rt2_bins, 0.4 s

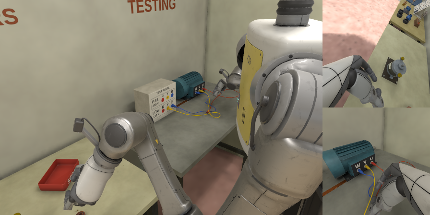R 179 -778 87, 56 4 -83, -3 -100 -7, 10, tips 17 32 122, 18 69 124, 7 47 80, -11 43 71. L 542 185 225, 72 -39 -57, 1 -82 58, 9, tips 17 -33 122, 18 -69 123, 7 -47 80, -11 -44 71. Base. Camera 216 548 649, 20 -87 -45, -98 -20 -4

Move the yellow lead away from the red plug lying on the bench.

0 124 184 122 119 143 180 232 128 128 128 128 128 128 128 128 128 128 128 128 128 128 128 128 128 128 232 128 128 128 128 128 128 128 128 128 128 128 128 128 128 128
